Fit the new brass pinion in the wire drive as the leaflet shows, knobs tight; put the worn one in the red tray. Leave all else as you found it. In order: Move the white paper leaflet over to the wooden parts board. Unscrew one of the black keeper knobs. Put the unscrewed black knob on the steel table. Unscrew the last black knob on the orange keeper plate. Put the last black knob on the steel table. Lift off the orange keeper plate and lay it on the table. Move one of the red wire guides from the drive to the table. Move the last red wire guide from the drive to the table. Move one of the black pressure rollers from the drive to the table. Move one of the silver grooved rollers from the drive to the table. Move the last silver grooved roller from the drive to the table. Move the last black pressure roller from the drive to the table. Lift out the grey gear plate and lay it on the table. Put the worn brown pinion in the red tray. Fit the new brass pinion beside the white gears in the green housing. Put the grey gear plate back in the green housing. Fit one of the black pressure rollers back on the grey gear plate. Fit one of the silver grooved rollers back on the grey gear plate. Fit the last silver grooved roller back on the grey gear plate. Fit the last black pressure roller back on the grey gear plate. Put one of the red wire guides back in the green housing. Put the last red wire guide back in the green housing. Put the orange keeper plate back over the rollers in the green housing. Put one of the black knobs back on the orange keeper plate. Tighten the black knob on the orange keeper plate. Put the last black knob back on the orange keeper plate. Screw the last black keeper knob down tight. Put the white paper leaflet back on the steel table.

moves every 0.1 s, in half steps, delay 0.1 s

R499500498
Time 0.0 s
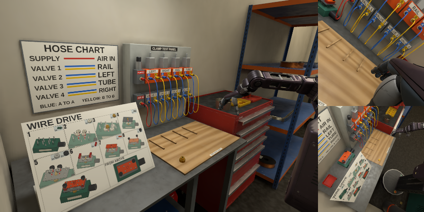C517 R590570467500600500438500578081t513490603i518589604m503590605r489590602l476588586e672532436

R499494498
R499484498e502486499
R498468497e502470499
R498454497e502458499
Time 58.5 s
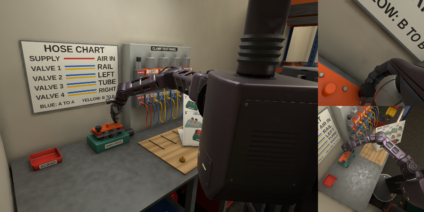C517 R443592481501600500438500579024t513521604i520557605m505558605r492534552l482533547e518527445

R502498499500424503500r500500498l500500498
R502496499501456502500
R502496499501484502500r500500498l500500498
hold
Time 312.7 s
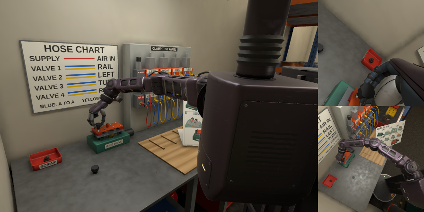C517 R428589452500600500419500441025t512519604i521556606m505556605r492536548l482535543e503534439

R502504499
R503508498
R503508498
R502508496
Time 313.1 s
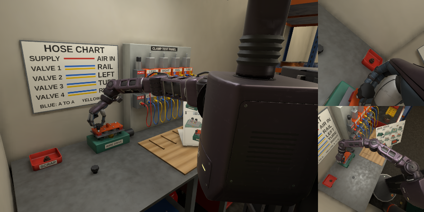C517 R428590452500600498419499441025t512519604i520556606m505556605r492536547l482535543e502535438

R500508497
R500506497
hold
hold
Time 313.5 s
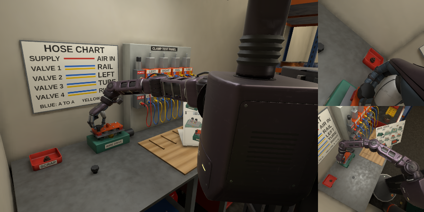C517 R428592452500600498419499441025t512519604i520556606m505556605r492537547l482535543e502535438

hold
R502500496500510500500t502514497i499492498
R502498496500522500500m500496499e525488514
R503498498500542500500t502515497
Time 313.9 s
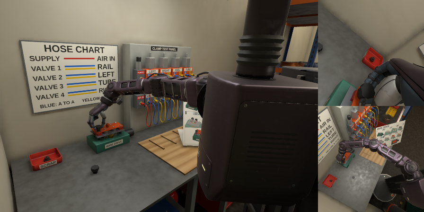C517 R428592452500600498417499444025t512519604i520556606m505556605r492537547l482535543e503535438

R503500498500560500500i499491497m500495498
R503500498500572500500
R503500498500576500500
R502500496500576500500
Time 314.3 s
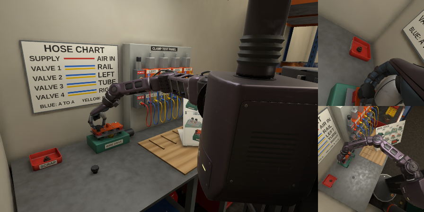C517 R428592452500600498402500482024t511519604i520556605m505557605r492537547l482535543e512532443

R502500496500576500500
R502500496500576500500
R502500496500580500500t505513497
R502500496500594500500
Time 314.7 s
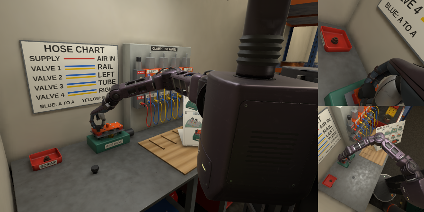C517 R428592452499600498406500533024t510520604i520556605m505557605r492537547l482535543e515529444

R502500496503608500500e451494484
R500500497503616500500
R499498496502616499500
R499500496500614497500e410496452
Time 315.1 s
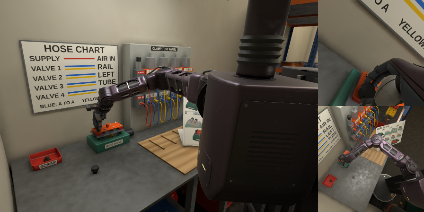C517 R428592452497600499451499587024t511520604i521556605m505557605r492537547l482535543e508528441

R501502494500614497500
R501502494502614496500
R502502496502610496500t505513497i498490497
R498496497504576499500e416470413
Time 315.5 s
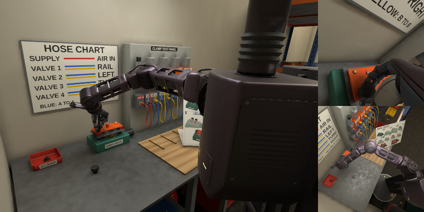C517 R429592452498600500516500599024t512521604i521557605m505557605r492537547l482535543e490525430

R496496498503536500500
R498496497
hold
hold
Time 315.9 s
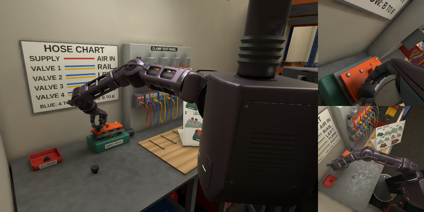C517 R428592452498600502549499587024t512520604i520557605m505557605r492537547l482535543e479521419

R498496497500494500500t502507499i499494499m500496499
R498496497500484500500t500501500i500499500m500499500
R500496497500464500500t500498500i500502500m500502500
R500498497499440498500t500496500i500504500m500504500e543484545
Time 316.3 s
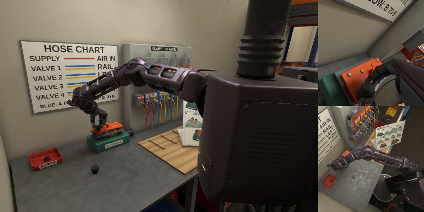C517 R428592452498600502542499591026t512519604i520558606m505558605r492537547l482536543e480520420

R502500499499414498500t500494500i500507500m500506500r500500501l500500501e573496568
R502498499500394500500t500496500m500506500r500498503l500499502e596518583
R503498498498386501500t501498500i500503500m500504500r500498506l501498505e610534580
R503494500500382503500m500501500r500499503l500499503
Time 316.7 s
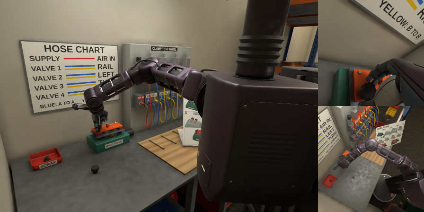C517 R428592452498600500483500599037t512514604i520564606m505564605r492535549l481535544e492519432

R503496500501382502500r500498503l501499504
R502496499501384502500r500499503l500499503e576520536
R502498499500396500500r500499504
R501498502498412501500r500500502
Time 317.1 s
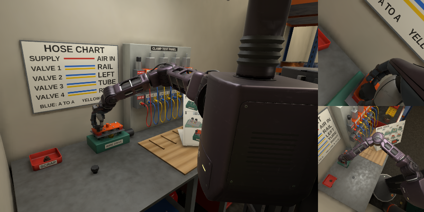C517 R428592452499600499418500557037t513514604i520564606m505565605r492533553l482533549e510524442

R501500502498420501500r500500501
R500498500500422503500
R498498501501424502500
R500498500501424502500
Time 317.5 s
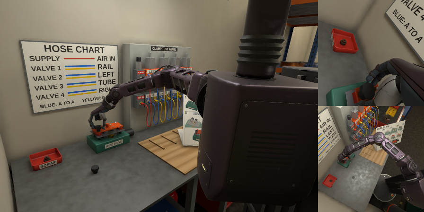C517 R428592452500600498400500506037t513514604i520564606m505564605r492533555l482533550e514526444

R499498498500416500500e461546481
R500498497500406500500
R502502496498422501500
R500498493500458503500
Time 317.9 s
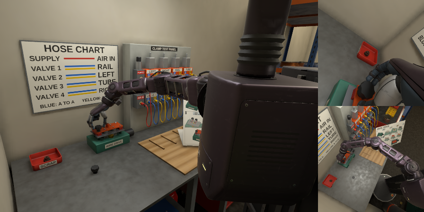C517 R428592453501600498413500451037t513514604i520564606m505564605r492533555l482533550e507533440

hold
hold
R503496498500500500500
hold
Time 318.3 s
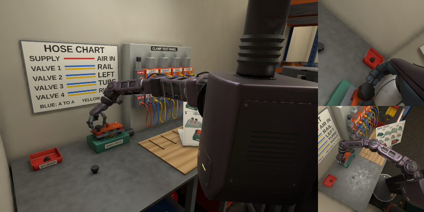C517 R428592452500600498419499441037t513514604i520564606m505564605r492533555l482533550e502535438

hold
Rt500505500i500494500m500495500
R502498499500502500500
R502498499500504500500i500494500m500495500
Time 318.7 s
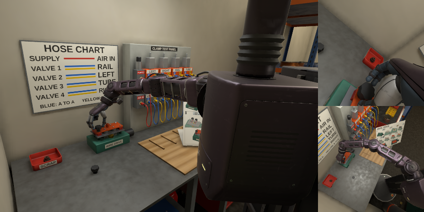C517 R428592452500600497419499441033t513516604i520562606m505562605r492533555l482533550e502535438

R500500497500506500500t500504500i500493500m500495500
R502500496502510499500t500499500i500493500m500495500
R502498496500518500500i500498499m500495500
R503498498500540500500
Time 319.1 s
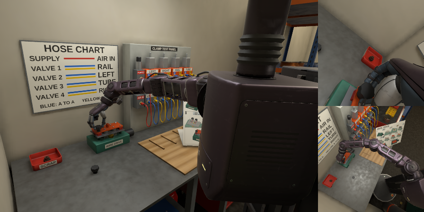C517 R428592452501600498416499446027t512517605i521556606m505557606r492533555l482533550e503535438

R504500499500560500500t501508499i499495499m500498499
R504498499500572500500t501513498i499492499m500497498r500501498l501500498
R504498499501576502500t501516497i498489498m500493497r500500497
R503498498501578502500t502514497
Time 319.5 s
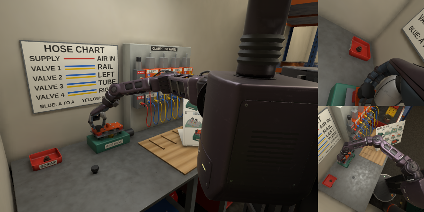C517 R428592452500600497401500483025t512519604i521556606m505557606r492534554l482533549e512532442

R503498498500578500500t502513497r500500498l501500498
R502498496500580500500r500500498
R502498496500584500500r500500498l500500498
R502498496501596502500
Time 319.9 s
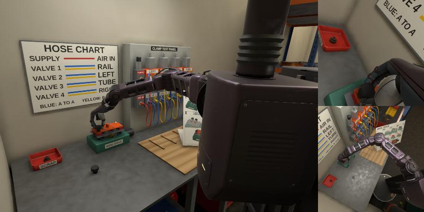C517 R428592452499600498407500536024t511519604i520556606m505556605r492534551l483533546e516529444

R502498496503608500500t504512497r500500498l500500498
R500498497502616499500
R500498497502614499500e421498464
R502498496502608499500t503513497r499501498l500501499e415484456
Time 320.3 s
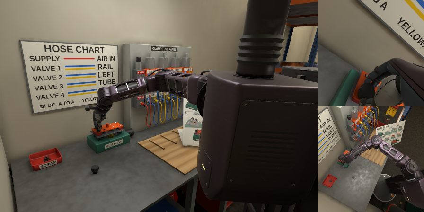C517 R428592453497600499455500589024t512519604i520555606m505556605r492533549l482533544e508530441

R501500494500602497500
R501502494500604497500
R502500496500606497500e385452399
R499494496502580499500e412464411
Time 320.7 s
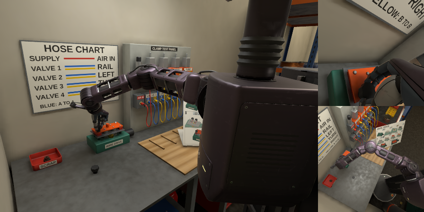C517 R429592453498600500524500597024t512519604i520555606m505556605r491534548l482534544e490525431

R496494495503540500500m500494498r500501499l500501499
hold
hold
hold
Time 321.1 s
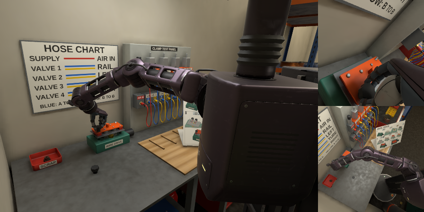C517 R428592453498600502549499587024t511519604i520555606m506556605r491535547l482535543e479521419

R499496496500494500500t503508499i499494499m500496499r500501500
R499496496500484500500t500501500i500499500m500499500r500500501
R500498497500464500500t500498500i500502500m500502500r500499500
R500498497499440498500t499496500i500503500m500504500r500499500e546484545
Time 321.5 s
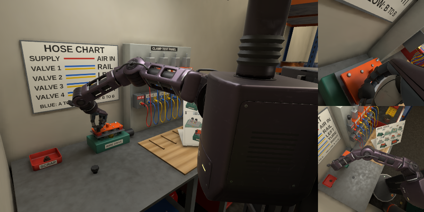C517 R428592453498600502542499591026t511518604i520556607m505557606r492535547l482535543e480520420

R502500496499414498500t500493500i500510499m500508499r500500501l500500501e574498570
R502500496497394500500t501495500i499510499m500507499r500500503e596518583
R503500498498386501500t501499500i499506499r500499503l500498504e607536580
R503496500500382503500i500501499m500501500r500499505l500499503
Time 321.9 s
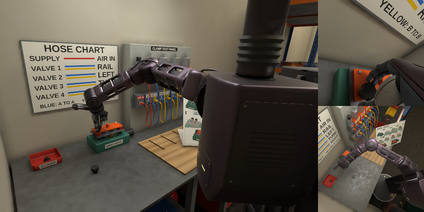C517 R428592452499600500483500599040t511513604i520566606m505564605r492535549l481535544e492519432

R503496500500382503500t501502500i500498500l501499505
R502496499498386501500r500500503
R500498497498398501500m500499500r500500503l501499503
R502498499500414503500r500500502l500500501
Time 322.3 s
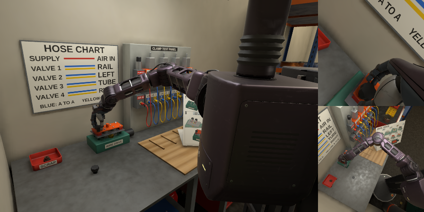C517 R428592452499600498418500558038t512514604i520565605m505565605r492534553l482533549e510524442

R501500502500422503500l500500501
R501498502500426500500
R500498500500428500500
R499498498501426502500
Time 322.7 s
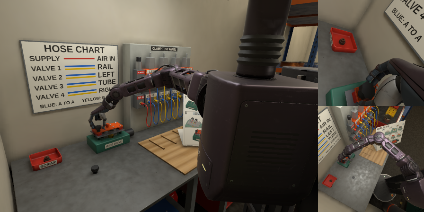C517 R428592453500600498400500508037t512514604i520564606m505564605r492534555l482533550e514526444

R499498498501418502500e469550485
R500498497500406500500
R502500496498416501500
R500498493498450504500
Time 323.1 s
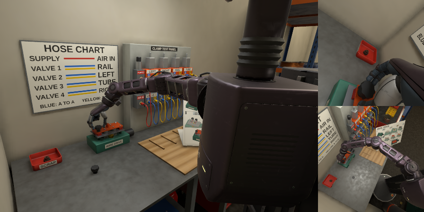C517 R428592453501600498412500453037t512514604i520564606m505564605r492534555l482533550e508533441

R501498494
hold
R503496498502500499500
hold
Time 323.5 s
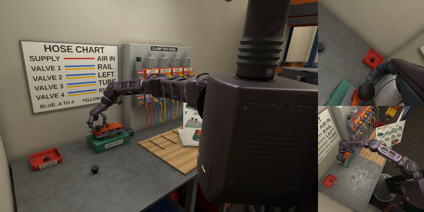C517 R428592452500600497419498441037t512514604i520564606m505564605r492534555l482533550e502536438

hold
Rt500504500i500495500m500495500
R500498497500502500500t500505500
R500498497500504500500i500494500m500495500
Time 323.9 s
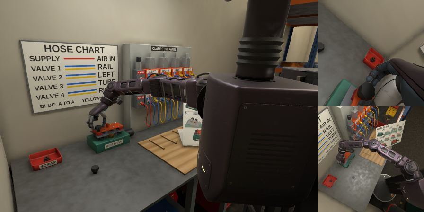C517 R428592452501600498419499441036t512515604i520564606m505563605r492534555l482533550e502535438

R500498497500506500500t500504500i500494500m500495500
R503498498500512500500t500499500i500494500m500495500
R503498498500520500500i500498500m500495500
R503500498500538500500t501503499i500498499m500499499
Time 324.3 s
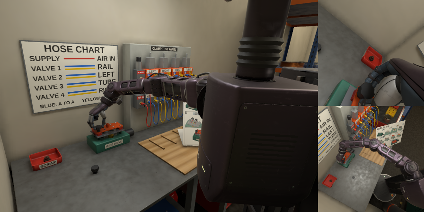C517 R428592452501600497416499446027t512517605i520557606m505557605r492534555l482533550e503535438

R504500499500558500500t501510499i499496499m500498499r500500499l500500499
R504498499500572500500t502515497i499494498m500496498r500500497l500500498
R503498498501578502500t502515497i499492498m499494498
R502498496501580502500i499491498m499492498l501500498
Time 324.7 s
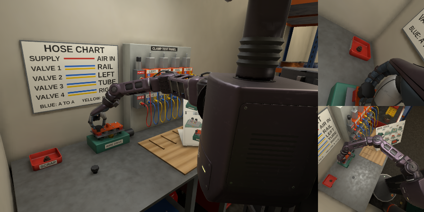C517 R428592453500600498401500483025t512520604i520557606m506557605r492534553l482533549e512532443

R502498496500580500500r500500498l501501498
R502498496500580500500r500500498
R502498496500584500500r500500498l500500498
R500498497500596500500
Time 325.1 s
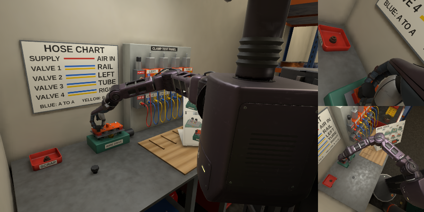C517 R428592452499600498407500536024t511520604i520557606m505557606r492534551l483534546e516529444

R500498497500610500500m500492497r500500498l500500498
R500498497501616502500
R500498497502614499500e417500462
R500500497502608499500t503514497m500493497r500501498l500501498e411486454
